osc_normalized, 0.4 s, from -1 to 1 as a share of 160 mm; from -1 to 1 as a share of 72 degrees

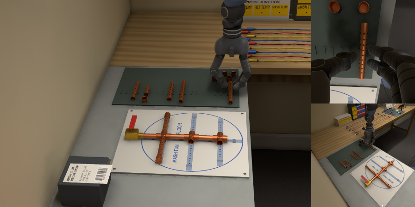R 697 -255 47, 0 0 -100, -88 -47 0, 18, tips 0 -21 176, 15 19 178, -15 19 178. Base. Camera -18 1129 913, 51 -68 -52, -82 -58 -5

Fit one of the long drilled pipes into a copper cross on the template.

[0.005, -0.003, -0.092, 0.000, 0.000, 0.000, 0.76, 0.000, 0.000, 0.000, 0.000, 0.000, 0.000, 0.000, 0.000, 0.000, 0.000, 0.000, 0.000]
